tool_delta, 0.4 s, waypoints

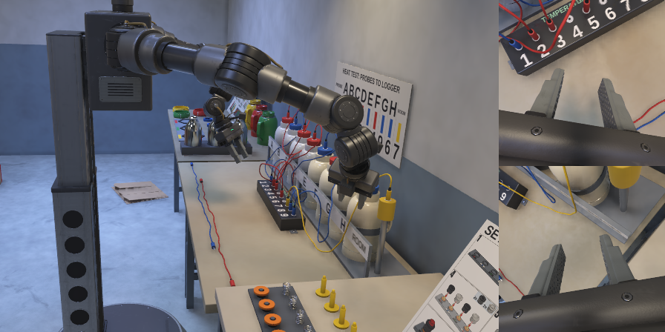R 280 450 1148, 15 82 55, 86 17 -49, 42. L -4 527 1726, 52 84 -16, -48 13 -87, 42. Base. Camera 1460, 1 31 95, 100 -5 0

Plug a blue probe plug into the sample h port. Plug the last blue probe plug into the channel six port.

R461398546512458475500 L374425452497461535500 B500500500
